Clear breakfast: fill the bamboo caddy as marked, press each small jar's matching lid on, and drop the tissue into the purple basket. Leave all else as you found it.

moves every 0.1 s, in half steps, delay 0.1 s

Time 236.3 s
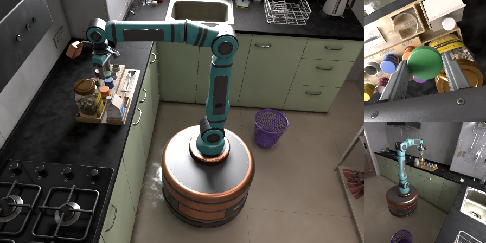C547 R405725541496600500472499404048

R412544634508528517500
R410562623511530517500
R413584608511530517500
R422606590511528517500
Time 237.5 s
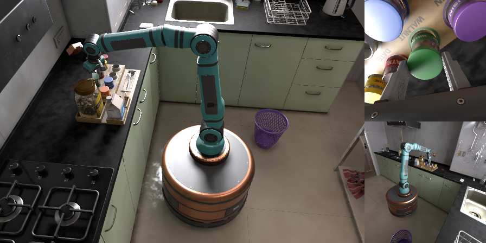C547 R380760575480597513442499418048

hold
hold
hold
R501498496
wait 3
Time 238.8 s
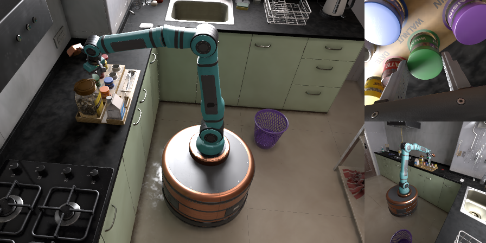C547 R379761575480597513442499418048

R495500504499500497500
R496504502495500489500
R498510499486500481500
R501514498480500472500
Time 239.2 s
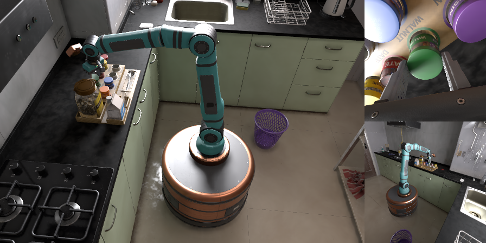C547 R378762575482598513442500418048

R502518497478500469500
R504524498483500475500
R502530497
R502530497
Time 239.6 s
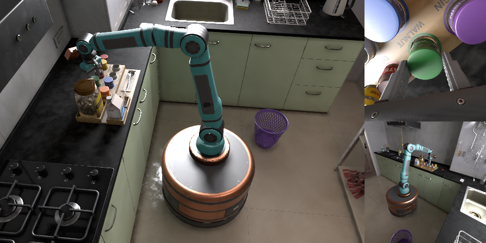C547 R379764575498600501442500418048

R502526497
R502518497
R502506497
R502496497
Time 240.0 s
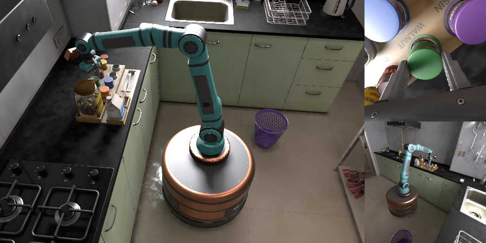C547 R379764575500600500442500418048

R502488497
hold
hold
hold
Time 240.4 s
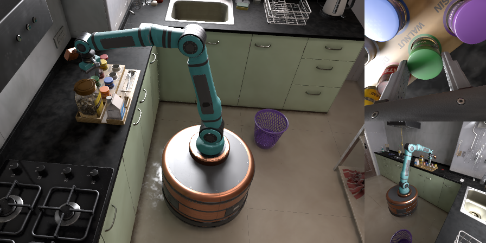C547 R378764575500600500442500418048

hold
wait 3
R503494499
hold
hold
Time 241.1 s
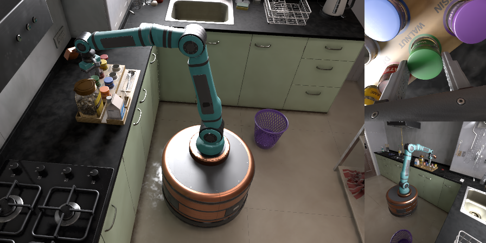C547 R379763575500600500442500418048

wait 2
R502502497
R502506497
R501506498
R501502498500500500515
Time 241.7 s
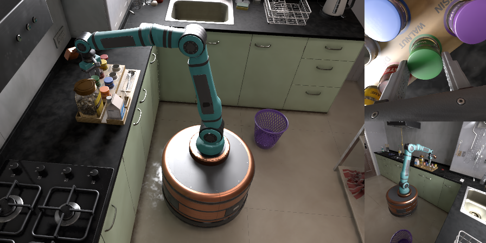C547 R379764575500600500442500418048

hold
hold
hold
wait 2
R501470498
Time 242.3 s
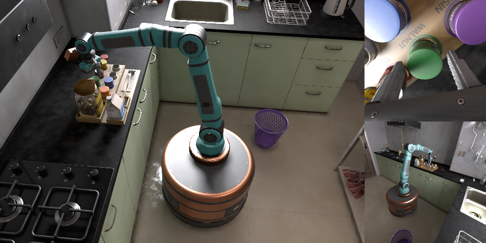C547 R379764575500600500442500418063

R500444507500500500511
R500430548500498500500
R497438596
R496458638500496500500
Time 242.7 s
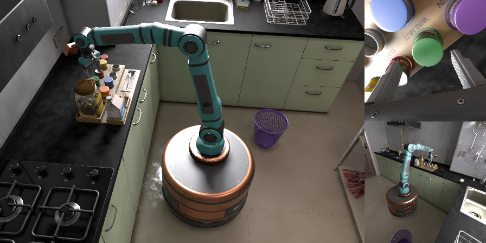C547 R379756579500600500443500418074

R495476657500494500500
R495492664500492500500
R494498666500492500500
R494506666502492501500
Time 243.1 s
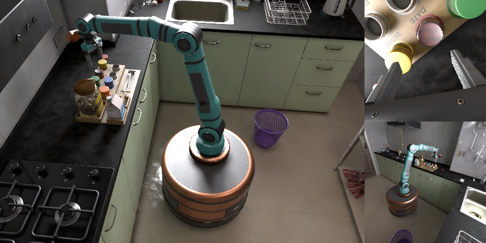C547 R377753609500600499446499416074

R496510667502492501500
R496520667502492501500
R495532661502492501500
R494552647501492498500
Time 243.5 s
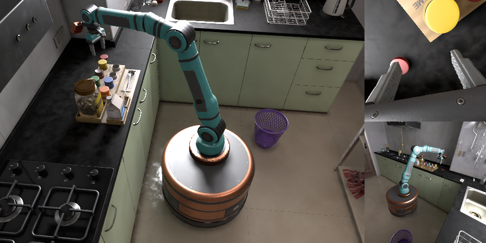C547 R376755633500600499450499414074

R496568627501494498500
R498570587
R501560549502496501500
R501536517
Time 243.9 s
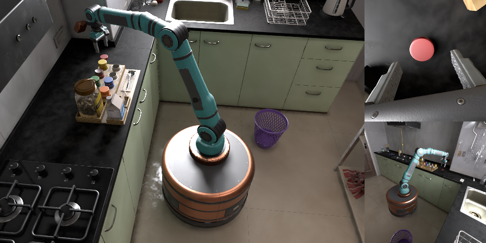C547 R375766653501600499453499412074

R502518504
hold
hold
hold
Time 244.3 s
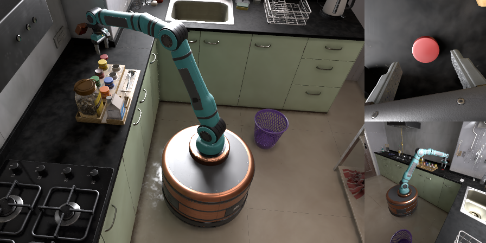C547 R375770655500600499454499411074

hold
R499514497
R499532497
R499552497
R499558497
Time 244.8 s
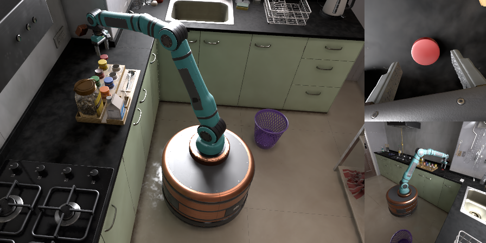C547 R375773655500600499454500411074

R502552497
R502538497
R502520497
hold
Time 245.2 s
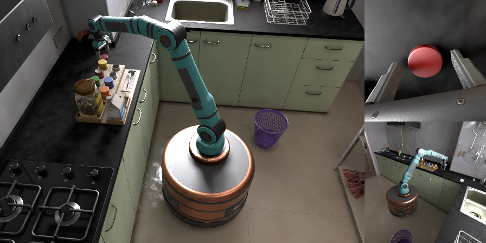C547 R375782655500600499454500411074

hold
R501498498502502501462
hold
hold
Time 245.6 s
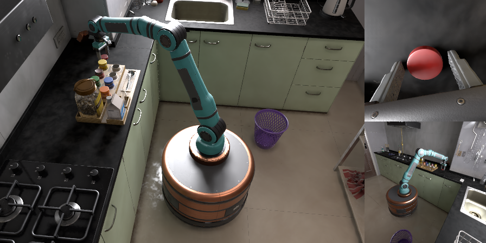C547 R375783655500600500453500412056

hold
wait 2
R501472498
R502446497
R503406488502502501500
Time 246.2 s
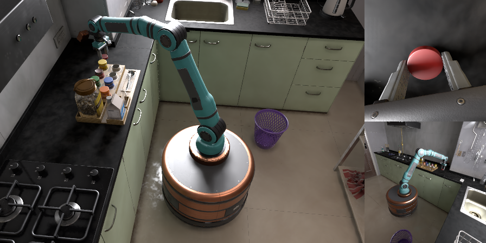C547 R375781655500600500453500412049

R503384473502506504500
R506378444504510508500
R509390413507514512500
R513416382508516513500
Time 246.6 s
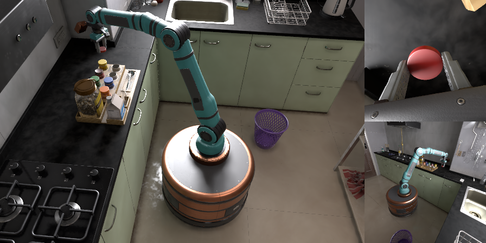C547 R375761647496600502449500414049

R517442365508516513500
R516468355510516514500
R516482352510518514500
R517490351510518514500
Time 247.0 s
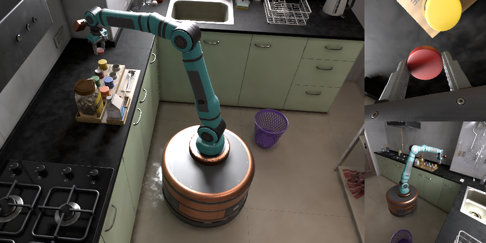C547 R377754627490599508442501419049

R518496352508516513500
R518506359507514512500
R516514374506512509500
R512526409
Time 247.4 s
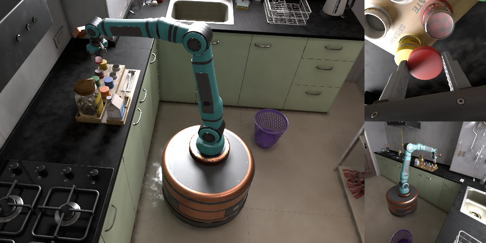C547 R380754604484598515434500425049

R506532447502504504500
R505526477
hold
hold
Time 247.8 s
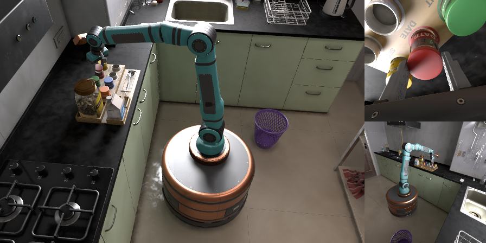C547 R381759595482597516432500427049

R502498497
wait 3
R501506498
R501514498
R500512500
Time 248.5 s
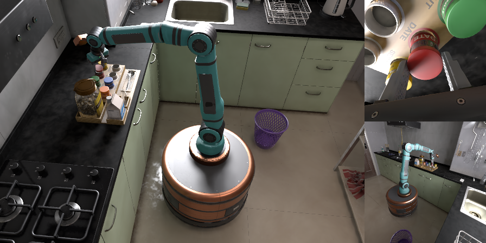C547 R381760594482597516432500427049

R498504503
R495500504
R495500504498500499500
R496504502492500490500
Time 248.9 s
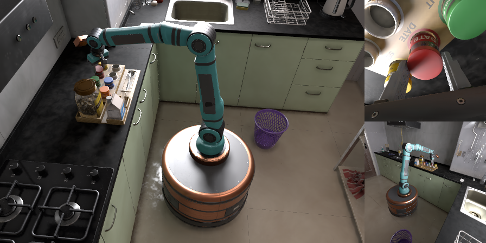C547 R381762595482597516432500427049

R500508500483500482500
R501514498476500475500
R503520495474500471500
R503524495481500478500
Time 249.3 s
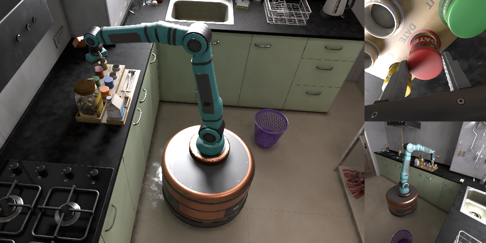C547 R380763595490599509432500427049

R505528496489500488500
R505528496
hold
R502516497
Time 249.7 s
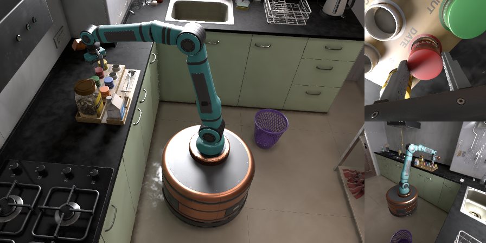C547 R381764595499600500432499427049

R502504497
R502496497499500497500
R503488495
R503486495
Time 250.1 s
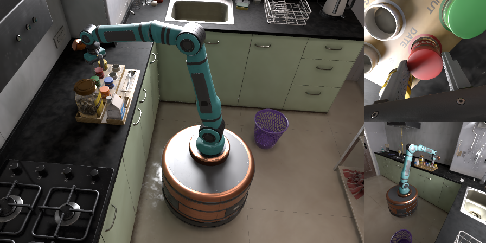C547 R380764595500600500432500427049

hold
hold
hold
hold
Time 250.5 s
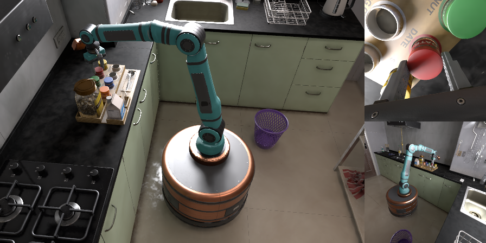C547 R381763595500600500432500427049

R501502498
R501506498
R501506498
R501502498500500500514
hold
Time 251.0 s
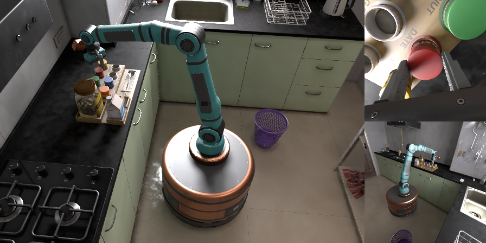C547 R381764595500600500432500427059

hold
hold
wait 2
R503470499
R507444507500504500517
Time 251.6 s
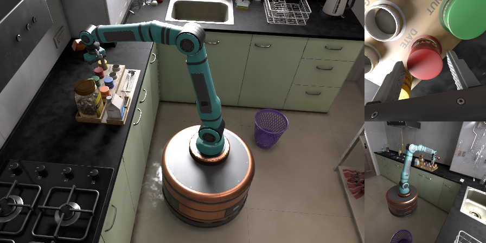C547 R380764595500600500432500427063

R529430540500514500500
R556436579500528500500
R573456615500538500500
R583474633500546500500
